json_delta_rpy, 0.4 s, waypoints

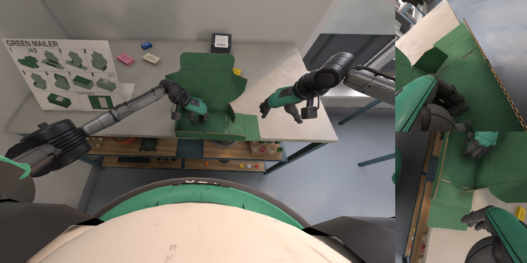R 385 -281 940, -7 -43 -90, 47 78 -41, 96, tips 15 -12 123, 21 104 125, 4 106 126, -13 107 122, -28 104 102. L 441 19 805, -2 6 -100, -11 99 6, 15, tips 15 -32 124, 21 -62 125, 4 -62 125, -12 -62 121, -27 -65 109. Base. Head 2 60. Camera 82 2 1385, 47 2 -88, 4 -100 0

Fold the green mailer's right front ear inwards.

{"right": {"position": {"x": -0.8, "y": 0.0, "z": -0.4}, "rotation": {"roll": -0.1, "pitch": 0.0, "yaw": -0.1}, "thumb": {"thumb_x": 0.4, "thumb_y": 0.1, "thumb_z": 0.5}, "index": {"index_x": 0.0, "index_y": 1.7, "index_z": -0.3}, "middle": {"middle_x": 0.0, "middle_y": 0.2, "middle_z": 0.0}, "ring": {"ring_x": 0.1, "ring_y": 0.0, "ring_z": 0.0}, "little": {"little_x": 0.1, "little_y": 0.4, "little_z": 0.5}}, "left": {"position": {"x": -1.8, "y": 0.0, "z": 0.6}, "thumb": {"thumb_x": 0.1, "thumb_y": 0.3, "thumb_z": 0.1}, "index": {"index_x": -0.3, "index_y": -0.2, "index_z": 0.5}, "middle": {"middle_x": 0.0, "middle_y": 0.1, "middle_z": 0.4}, "ring": {"ring_x": 0.0, "ring_y": 0.1, "ring_z": 0.0}, "little": {"little_x": 0.0, "little_y": -0.2, "little_z": 0.0}}, "head": {"pan": 0.0, "tilt": -0.1}}
